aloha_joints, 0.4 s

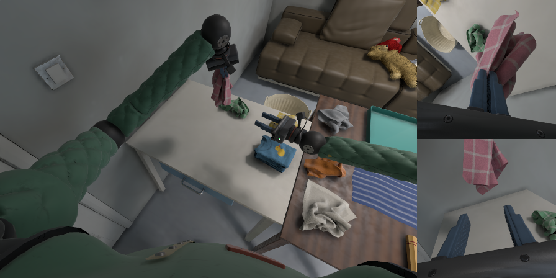R joints 51 64 -87 117 -116 -16 -5, 677 -165 1030, 55 84 -7, 84 -55 0, 50. L joints 50 20 -44 111 41 -105 70, 782 2 1165, 38 -17 -91, -18 95 -25, 2. Torso joints 851. Base. Head 6 53. Camera 137 3 1600, 59 6 -81, 10 -100 0
[0.867, 0.350, -0.771, 1.932, 0.722, -1.837, 1.230, 0.02, 0.898, 1.119, -1.515, 2.048, -2.023, -0.276, -0.085, 0.45, 0.851, 0.000, 0.000, 0.000, 0.099, 0.929]

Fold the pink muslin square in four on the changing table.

[0.919, 0.420, -0.833, 1.915, 0.879, -1.749, 1.697, 0.00, 0.898, 1.120, -1.515, 2.048, -2.023, -0.276, -0.085, 0.45, 0.851, 0.000, 0.000, 0.000, 0.098, 0.929]
